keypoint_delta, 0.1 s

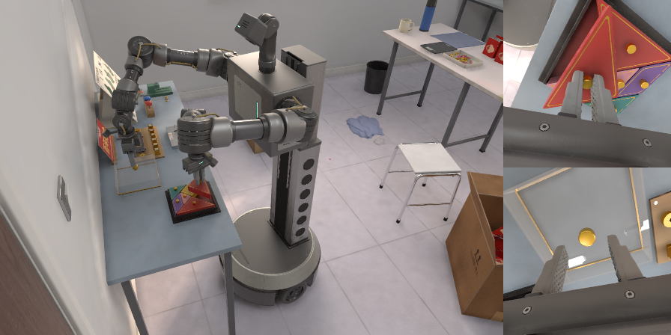R -504 992 1270, 0 100 0, -20 0 98, 50. L -205 989 1132, -1 100 1, -77 0 -63, 12. Base. Camera 1096, 0 63 78, 100 0 0

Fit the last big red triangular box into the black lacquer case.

R500500500 L509510505512500506493500491 B500500500
